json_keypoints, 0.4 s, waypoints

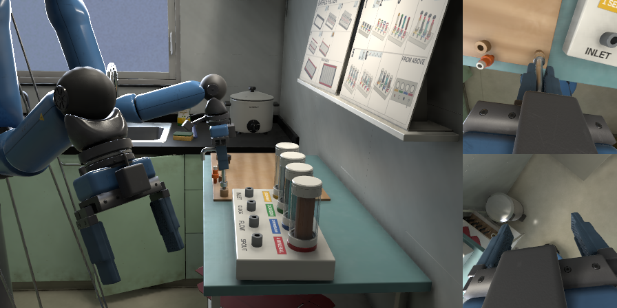R 377 -486 202, 34 -32 -88, -68 -73 0, 94. L 509 191 109, 14 0 -99, 0 -100 0, 16. Base. Camera 455 -972 486, 6 96 -28, 100 -6 2
{"right": {"points": [335.6, -447.0, 307.5, 415.5, -443.9, 201.4, 338.0, -527.5, 201.8]}, "left": {"points": [492.3, 190.7, 227.8, 509.2, 172.8, 109.0, 509.1, 208.3, 108.9]}, "base": [0.0, 0.0, 0.000]}

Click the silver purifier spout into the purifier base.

{"right": {"points": [335.2, -447.0, 307.6, 415.2, -443.9, 201.6, 337.7, -527.5, 201.9]}, "left": {"points": [494.7, 174.2, 280.6, 511.0, 159.8, 161.7, 510.9, 188.4, 161.7]}, "base": [-0.1, 0.0, 0.000]}
